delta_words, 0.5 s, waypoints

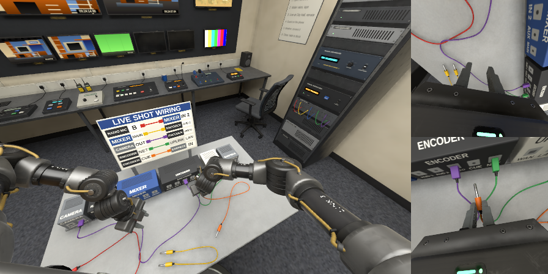R -35 713 365, -18 93 33, 88 0 48, 13. L -271 669 199, 16 98 7, 18 -10 98, 35. Base. Camera 799, 0 67 74, 100 0 0

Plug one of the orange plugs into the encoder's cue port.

R left 14 down 18 away 26 cw 4 close 13 L right 0 B500500500
